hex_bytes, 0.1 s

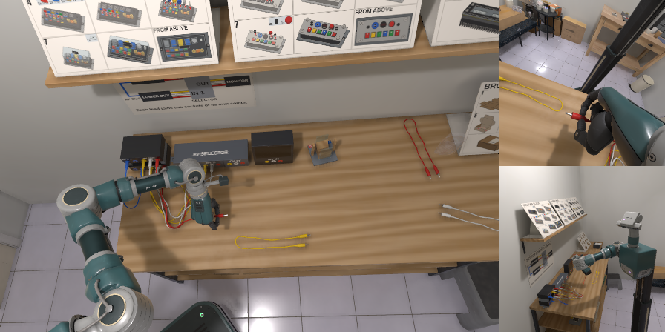R -222 1137 331, 24 97 9, -12 12 -99, 0, tips 17 35 106, 21 55 108, 6 45 63, -10 42 56, -22 41 51. Base. Camera 1276, -9 91 42, 100 10 0

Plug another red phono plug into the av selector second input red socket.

7F678B7F68A47C56BAFFF7FB7F480D7FC80C80B8008008008008127FA800800800800800800
